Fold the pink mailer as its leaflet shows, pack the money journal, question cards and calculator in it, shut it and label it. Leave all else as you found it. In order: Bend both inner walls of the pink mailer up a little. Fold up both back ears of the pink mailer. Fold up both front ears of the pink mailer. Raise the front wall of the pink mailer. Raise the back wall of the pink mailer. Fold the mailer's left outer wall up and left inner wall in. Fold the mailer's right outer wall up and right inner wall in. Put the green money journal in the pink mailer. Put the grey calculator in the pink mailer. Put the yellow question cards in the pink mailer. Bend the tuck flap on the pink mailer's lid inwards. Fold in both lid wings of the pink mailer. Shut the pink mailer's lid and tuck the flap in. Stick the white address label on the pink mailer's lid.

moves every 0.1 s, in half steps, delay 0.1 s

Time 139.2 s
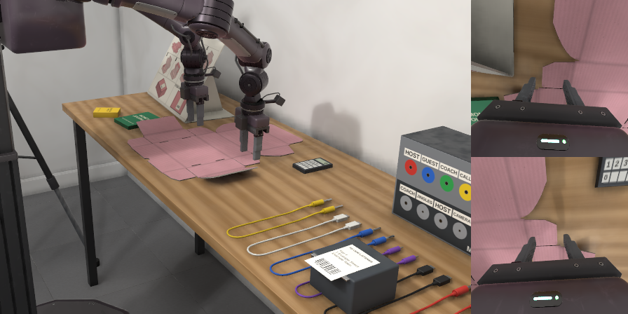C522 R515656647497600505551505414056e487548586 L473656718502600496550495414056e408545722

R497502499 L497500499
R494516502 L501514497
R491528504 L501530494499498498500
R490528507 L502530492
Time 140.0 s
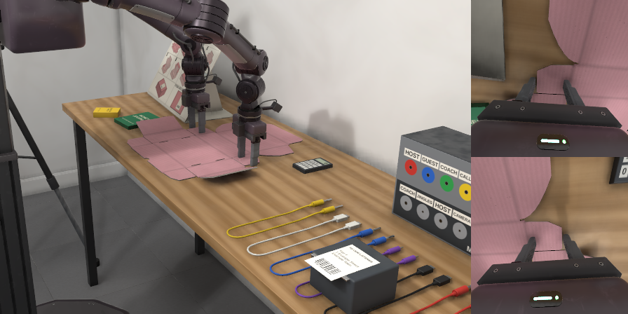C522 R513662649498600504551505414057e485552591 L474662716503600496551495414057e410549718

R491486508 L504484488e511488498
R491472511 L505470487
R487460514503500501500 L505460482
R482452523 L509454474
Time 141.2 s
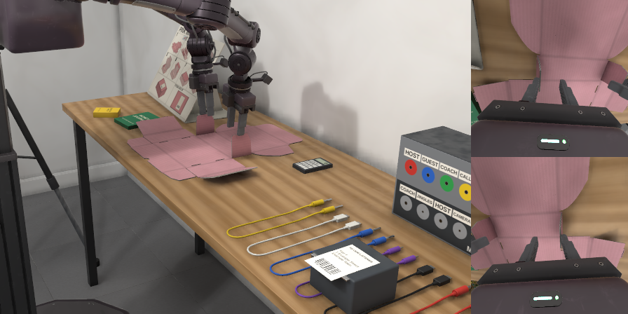C522 R504644665490598518550520416039e487545590 L484644700512598482550478416033e411541721

R471544539543500526500 L524540454459500475500
R476532536540500523500 L520532462461500476500
R479528526535500519500 L513528469465500478500
R483530517526500513500 L507530478476500483500
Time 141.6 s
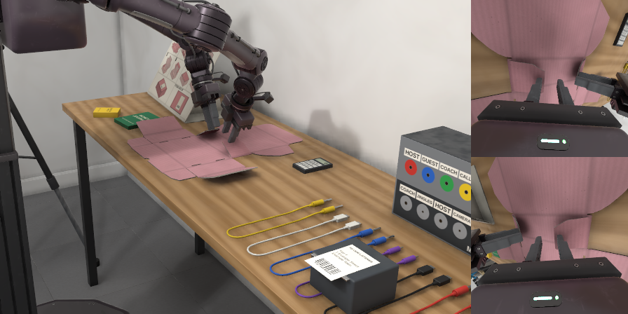C522 R499652674473585545543552426030e485555584 L489652691527585454543447427030e405552722

R488530508516500509500 L503530486486500490500
R495520503 L501520494
R497514499499500498500 L499510498501500502500
R503492491485500493500 L495490506514500510500e509474506
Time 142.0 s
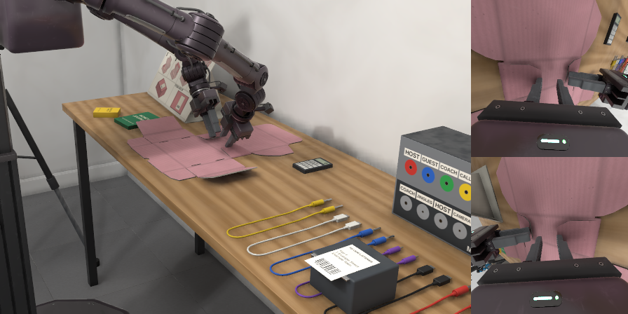C522 R498656676469579553540562432029e482561585 L490656689532578447539438432029e404558719

R511466478473500485500e522456497 L486464519527500518500
R522450461461500476500e525438505 L473450538539500524500
R524452447453500471500e517438525 L461452546547500529500
R527468437450500469500 L458468556551500528500
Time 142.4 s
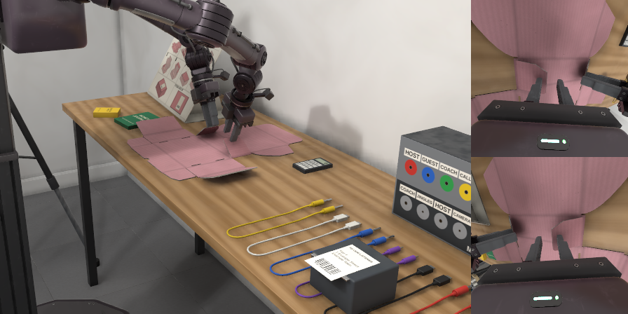C522 R501649670481592534547539421030e486553584 L487649695520592466547461421030e406549723

R527484437451500471500 L457484554548500527500
R501492448469500483500 L455492526531500520500
R468496457488500494526 L447496490513500508526
R434500443496500498500 L421500467504500502500e465492534
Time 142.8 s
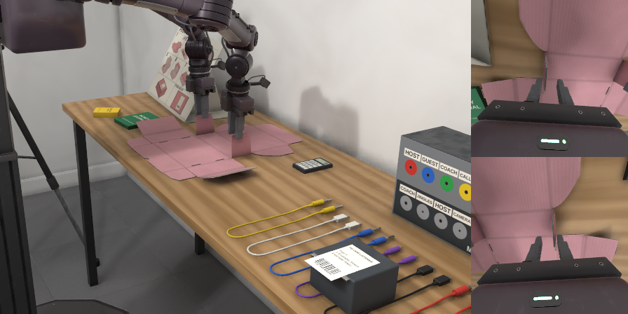C522 R504646659496600507551508414030e487545590 L478646703505600493551491414030e411541721

R416502427 L397502460
R416506414499500498500e507502425 L385506468501500502500
R425512409e502500428 L384512476
R429516408497500499500 L384516480501500502500
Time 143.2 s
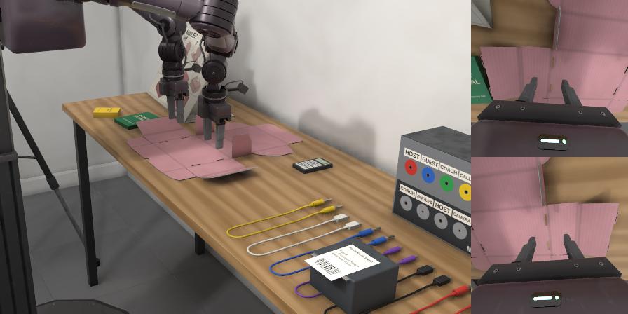C522 R487647642498600506551506414056e489545574 L456647696504600494551493414056e399540731

R433518410 L388518482
R442520423 L405522486501500502500
R452526438 L425526486
R468528457498500501500 L447528490e481512504
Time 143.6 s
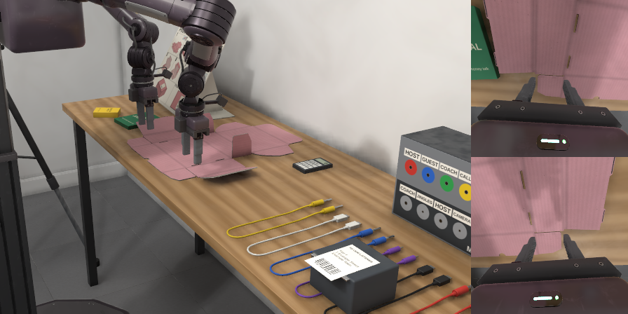C522 R473652625498600505551505414056e488547558 L433652693503600495551494414056e385542737

R480526475 L467528494e493510500
R489518488 L486516497
L494504499
R499498498
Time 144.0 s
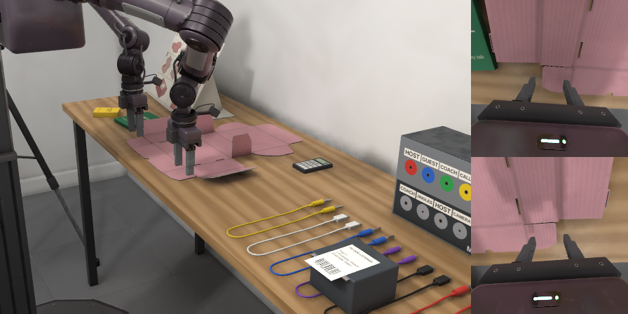C522 R469656620498600504550505414056e486549554 L427656692503600495551494414056e381544738

hold
hold
hold
L502500499
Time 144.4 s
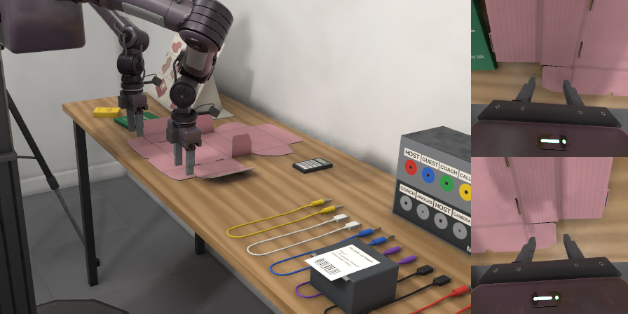C522 R469656620498600504551505414056e486549554 L427656692503600495551494414056e381544738

hold
hold
hold
R497516502e503504518 L501516497
R496530508499500498500 L503530493501500502500
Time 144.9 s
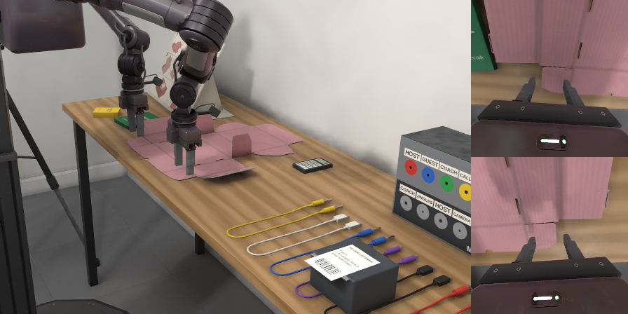C522 R470656620497600504551505414056e486549554 L428656692503600495551494414056e382544738

R495528511 L503528491
R492518510 L505518489
R489510512 L507510485
R487504516 L510504479
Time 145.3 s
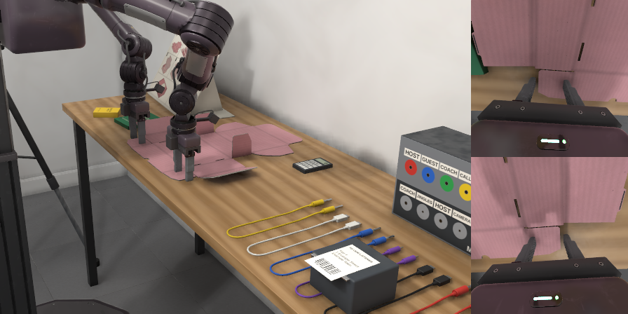C522 R469662622498600504551504414056e486552558 L429662690502600496551495414056e385548736

R489496512 L506496484
R491488511 L507488485
R491474511 L508474487
R489460515 L507460483e507480503
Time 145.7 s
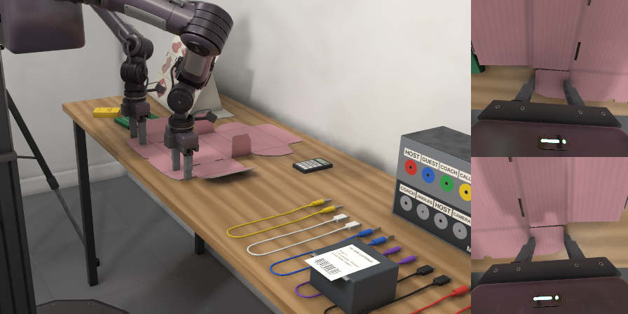C522 R468661623498600503551503414059e486552560 L429661689501600497551497414058e386548735

R483454521 L512454475498500497500
R479452529 L516452467
R472454541 L524456457
R470462548507498503471 L526462450495500496471
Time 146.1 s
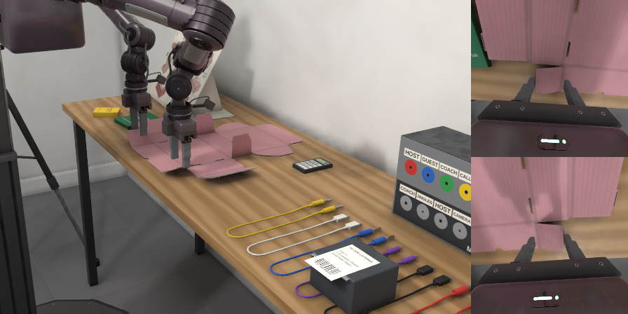C522 R466652626499600502550502414059e487549561 L431652686502600498551498414059e388544735

R470474545512500506500 L526472450488500494500
R472486541518500512500e500498490 L524486454480502489500
R469502546531500520500e494506463 L526504450468500481500
R465518551540500526500e487520446 L527520447460500477500
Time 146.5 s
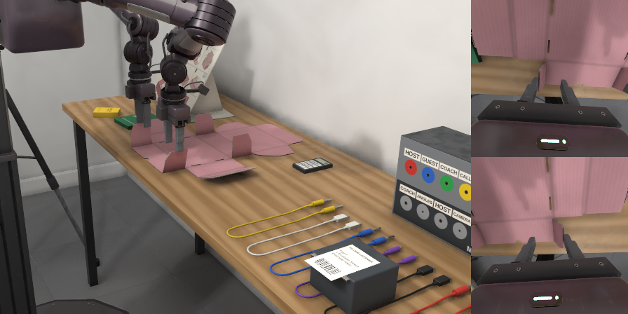C522 R461644634496600508551508414057e488548565 L436644677505600493550491414037e391542734

R467536547543500526500e479532442 L526532453459500475500e446532513
R472542541541500525500e476536448 L522540458459500475500e450536505
R477532538542500522500e476532458 L522532461460500474500e457536501
R480532528538500520500e478530472 L513532469465500478500
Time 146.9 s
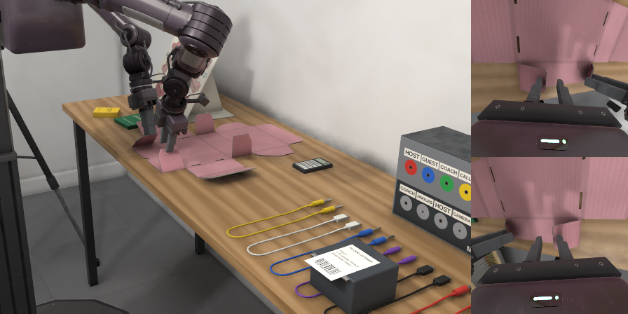C522 R455650645479591535546541421030e485553555 L443650667521591464546458422030e381549737

R487532516526500513500 L508532480476500483500
R493530507516500509500 L503530491486500490500
R497522502 L502520496
R497514499500500500500 L500514500500500500500
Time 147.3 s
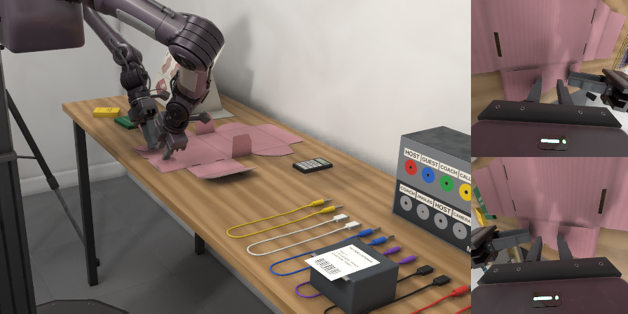C522 R452656649469580552541560432029e481558551 L445656662531580448540439431029e376555736

R502492492485500493500 L494492509513500508500
R510466479473500485500 L486466519526500516500
R520452462462502477500 L476452536539500524500
R525454449453500471500e529458546 L465454548547500529500e553450500
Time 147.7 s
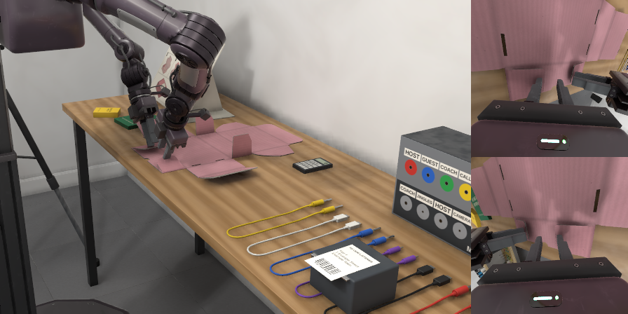C522 R454653647474586544544552426030e483556552 L444653665526585455543448426030e377552737

R531470440450500469500e528464568 L461470556552500530500e570458488
R537482441452500470500 L463482559549500529500e573470479
R524488461469500480500 L478476539531500517500
R510488486487498492540 L496464515513502505540
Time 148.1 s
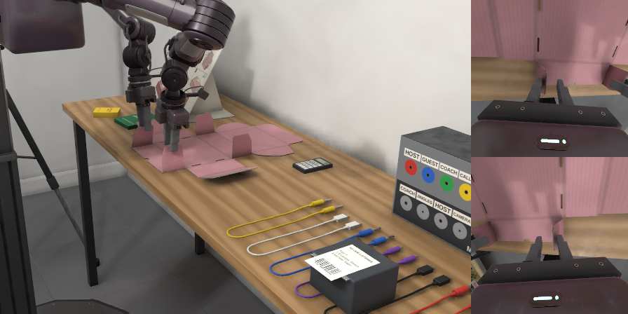C522 R460647635493599512551514415030e488549563 L437647676507599488550486415030e389544735

R499486496496482498540 L515458497506518501540
R498482497498462497540 L536460492503538501540
R499480496499440496540 L558478489503560501540
R501482497499426496540 L569498487506574501540e573480457
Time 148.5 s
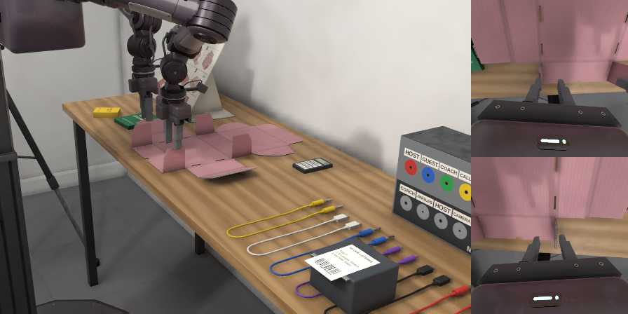C522 R461644634496600506563507422046e489547566 L440639677504600494538493408041e395539733

R500482500499420496527 L573506486504580499533e574478452
R498482497498418497500e506474523 L573504486504582499500
R500484493497418495500e506470520 L571504487506582498500
R502488492498418494500e504474517 L570508486505582497500
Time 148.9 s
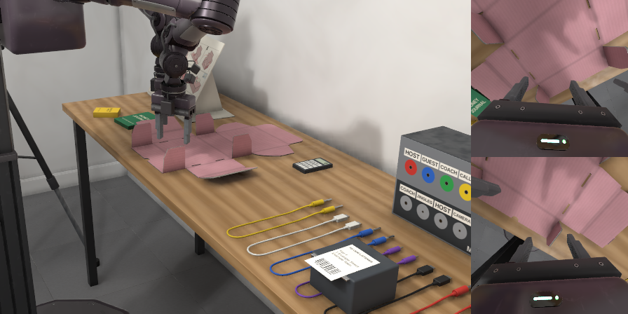C522 R462640633497600503595504470078e490542569 L456639674500600496480496402088e410534723

R503498491499418496500e502482511 L561522482503582498500
R505506489498422497500 L551536479504580499500
R503508491498436497500 L536538482504564499500
R502506492501454497500 L523530487503546498500
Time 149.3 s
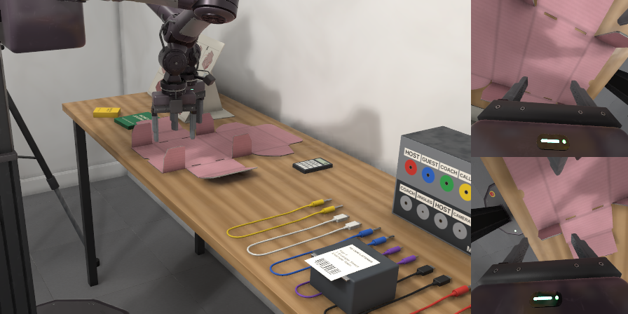C522 R463639631499600500595501531088e491537571 L470644670499600499427499432088e422533709

R498502497501476497500 L508516494501524497500
hold
hold
R498498501500500500500 L496498501500500500500
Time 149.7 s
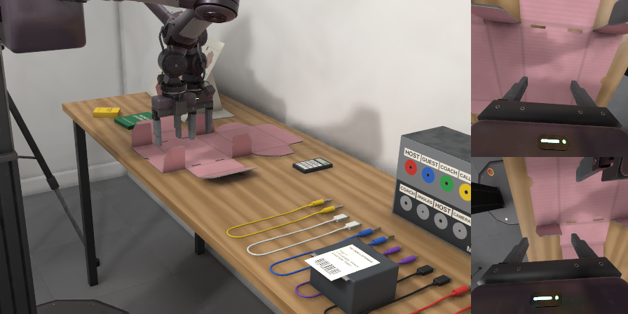C522 R463640630501600500586499551088e491536572 L473648669500600500414500449088e424535704

hold
hold
R497500499
hold
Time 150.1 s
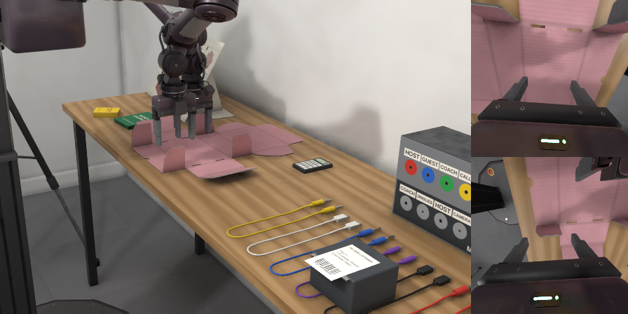C522 R463640630501600500586499551088e491536572 L473648669500600500414500449088e424535704

R496500501
L495498503
hold
hold
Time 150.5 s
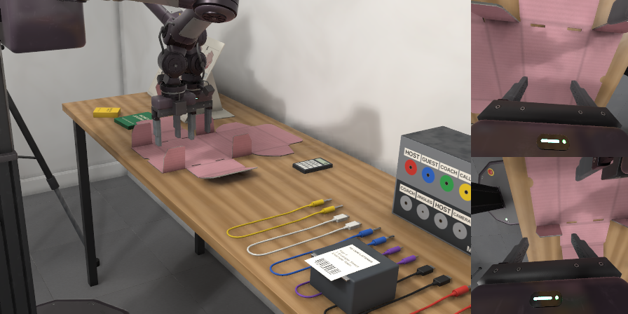C522 R463640630501600500586499551088e491537572 L473648669500600500414500449088e424535704

hold
R497514499 L499518496490500492500
R497530499 L503540491478500486500
R498548501 L503552491471500483500
R499560503e494530516 L503554491470500482500
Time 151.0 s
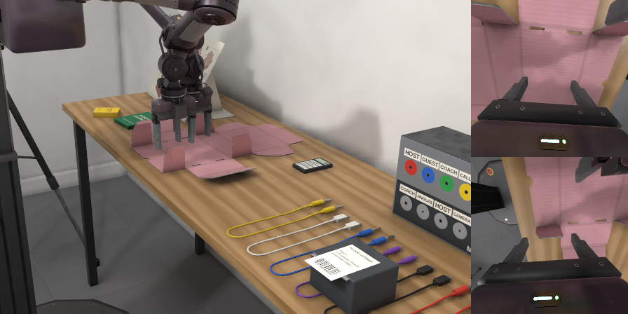C522 R463644630500600500586499551088e491539572 L474653668505600493414500449088e422538708

R500554500500500500500e494524516 L499546496479500488500
R500536500 L498532501491500494500
R509514503 L498518501
R521498510
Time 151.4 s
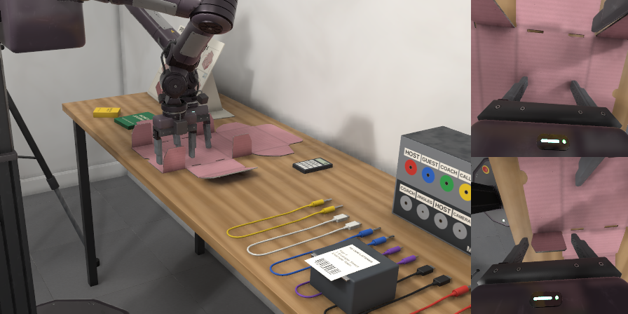C522 R463655631500600500586500551088e490544575 L474661667513596477414500449088e416545713

R526482516
R525472515
R530464518500500500500
R535462522 L494520499
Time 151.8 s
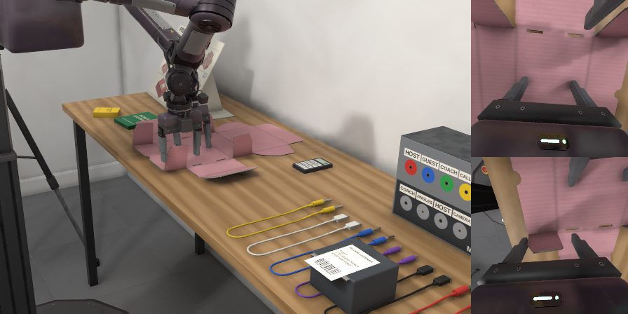C522 R466653632500600500586500551089e490542575 L474661667514596477414500449088e416545713

R540464526
R547472529502502496490
R549482529502502496500
R547492529
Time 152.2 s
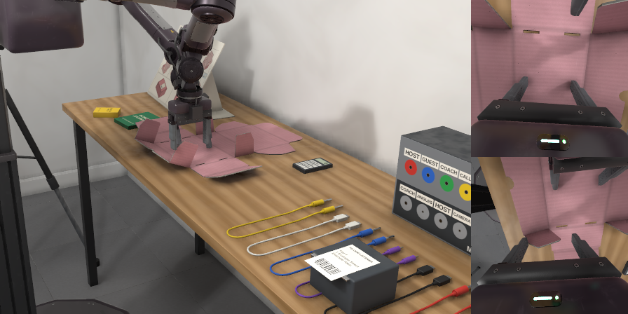C522 R473645636499600499586502551090e491538576 L475661667514596477414500449087e416546713

R547502529
R544514525e498502521 L493516497502502499460
R538522520502500496500e498504521 L495496496502502499460
R526526513 L494470495500502500460
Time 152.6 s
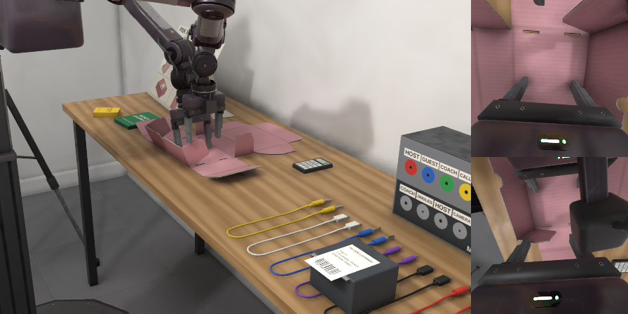C522 R482643642498600499586502551080e491537580 L475661667514596477414500449087e416546713

R511522502 L498428494499500498500e493452525
L496400491495500496500e487438531
L480408470491500494460e476450536
R492516491 L459432448488500494473
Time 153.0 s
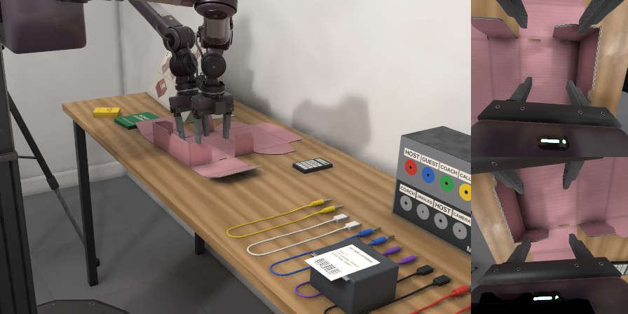C522 R488645646498600499586502551079e490536582 L474648666515596476414501449063e414537718

L445470431489500495500
L443504428491500497500
L456554447e504542488
L480584475e513554474
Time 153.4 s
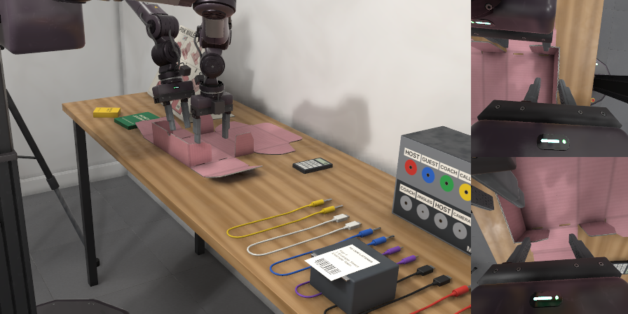C522 R488644645499600499586501551078e490537582 L464640653519593468414500449036e409536723

L494580492e510550476
L497560499500500500464e505538482
L498534501e502522489
R494512492501500497509 L499516498e503510493
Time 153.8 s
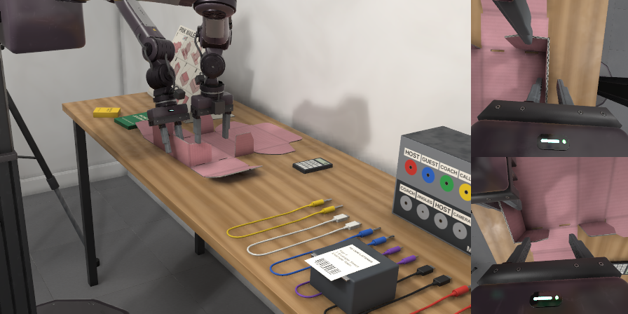C522 R488644646499600499586502551078e490537583 L461656650519593468414500449022e411546719

R495496493 L492508496
R506474501
R538470523
R568480543
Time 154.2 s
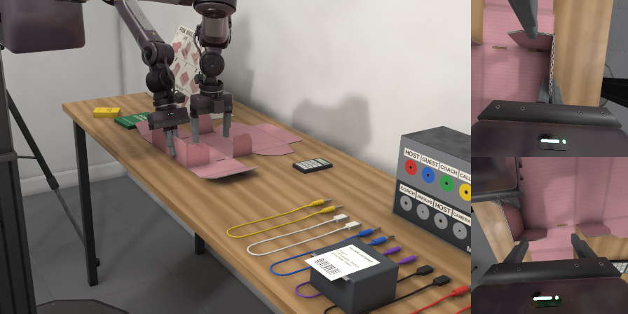C522 R488643645499600499586501551087e491536582 L461658650520593468414501448003e411547719

R580494552
R577506551
R556538535
R530566518
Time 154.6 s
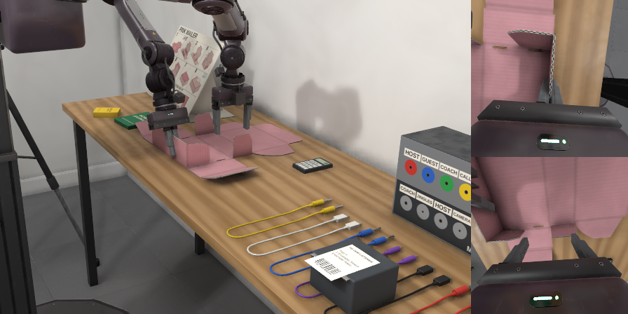C522 R504641655499600499586501551087e488536592 L461658650520593468414501448003e411547719

R511570505
R500554500
R496530498
hold
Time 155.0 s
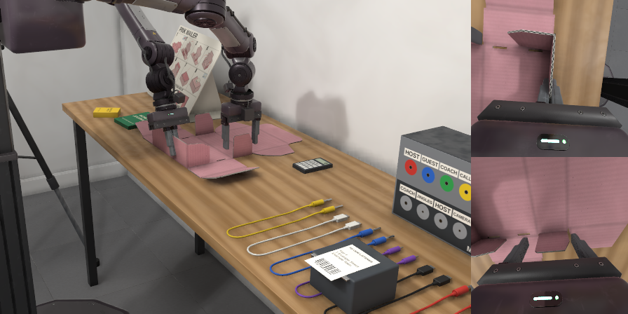C522 R508654658499600499586501551087e484545600 L461658650520593468414501448003e411547719

hold
hold
hold
R499498496e498494504
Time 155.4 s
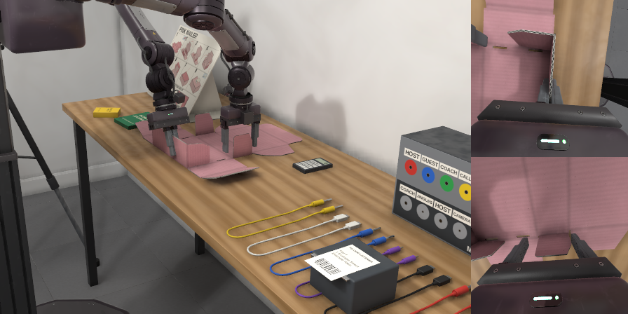C522 R508656658500600500586500551087e484546600 L461658650520593468414501448003e411547719

hold
R501498497
hold
hold
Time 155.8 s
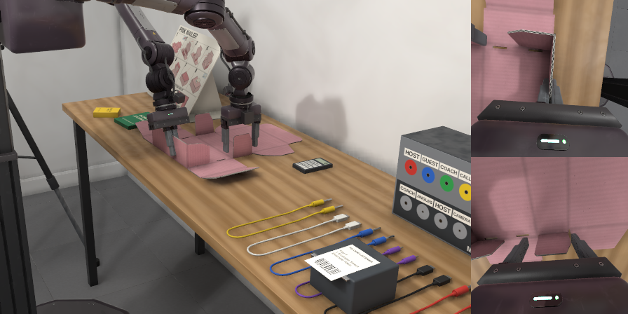C522 R509655658500600500586500551087e484545601 L461658650520593468414501448003e411547719

hold
R490496492502498499500
R484492487
R481480484
R477470484
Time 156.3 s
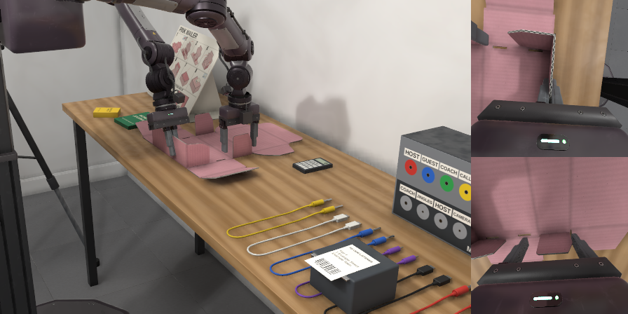C522 R507655657501600500586499551088e485544598 L461658650520593468414500449003e411547719

R469466480498498501500
R463466475 L501506502
R458472468 L506506498
R456480457498500504484 L510506493
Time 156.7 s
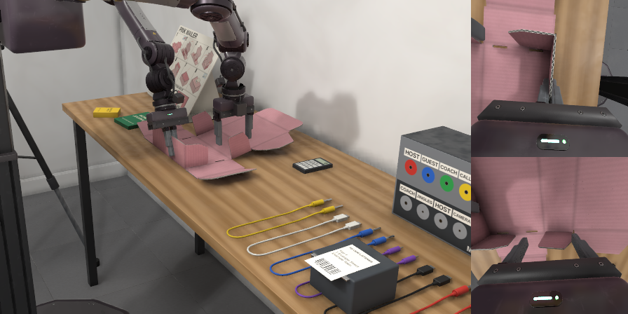C522 R503647654502600501585498552090e488539591 L460658649518593467413500450003e411547718

R461488454 L515506487
R467498452498500504477 L519506482
R473508453 L519506482
R474520455 L519506482
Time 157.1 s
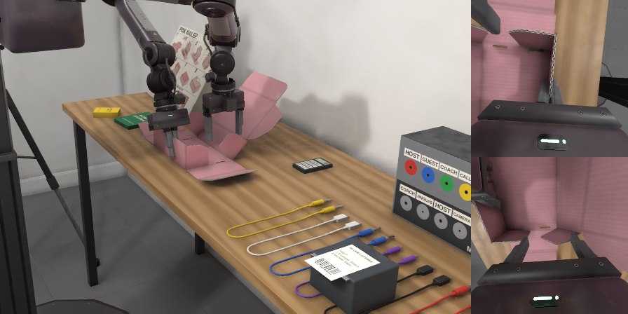C522 R496642647503600502585496552078e491536581 L462658647518593467413499450003e413547716

R477526460e501504487 L517506483
R482530464e500508493 L514506485
R492528478 L510506490
R499524488 L505506494500504500517
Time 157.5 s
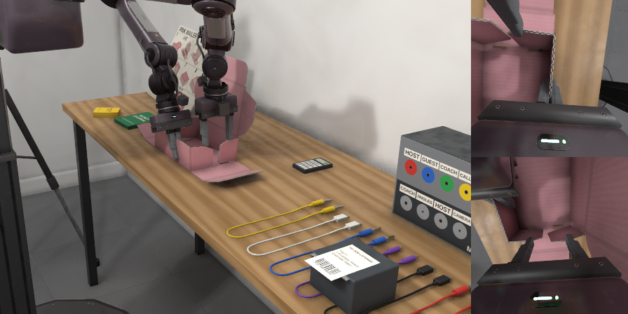C522 R491644639503600502585497552065e491535576 L464658644520593468415500448003e414549714

R500524493
hold
hold
hold
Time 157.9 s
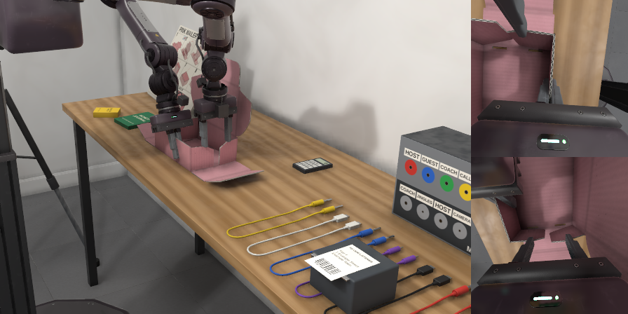C522 R491644639503600502585497552064e491536575 L464658644520593468414500448003e414549714

hold
L500494500
L496474508
L493450517
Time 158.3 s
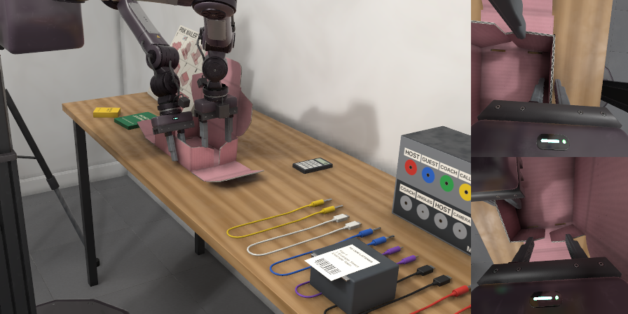C522 R491644638502600502585497552064e491536575 L465659643519593468414500450020e415549713

L488426535e481448540
L479414551500496500500e468434552
L474426571499480503500
L470450591501462504500
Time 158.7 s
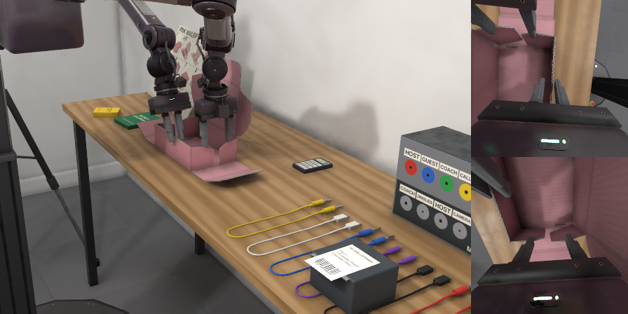C522 R491644638502600501585498552064e491535575 L462644650520593468414501448020e410538722

L471478605500446507500
L472500614501434509500e425490547
L473510616502428511500
R501522494498500504500 L475508615502428511500
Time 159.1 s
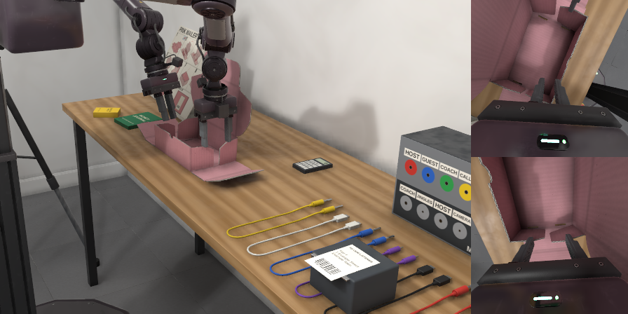C522 R491644639502600501585497552064e491536575 L456637673526594478440498420020e394534735

L472508614501430509500
L470508615503430508500e442498518
L470508615503428508500e455492512
L470510615502428511500
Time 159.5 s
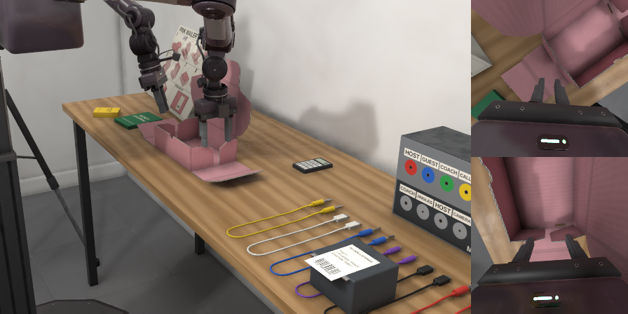C522 R491644639502600501585498552065e491536575 L449639698528596494491496401020e379534741

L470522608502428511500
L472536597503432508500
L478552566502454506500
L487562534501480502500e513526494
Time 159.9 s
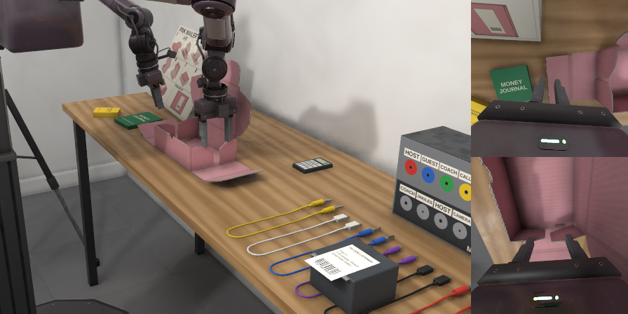C522 R491644639502600501585498552065e491535575 L443644722520598509544499410020e372535742

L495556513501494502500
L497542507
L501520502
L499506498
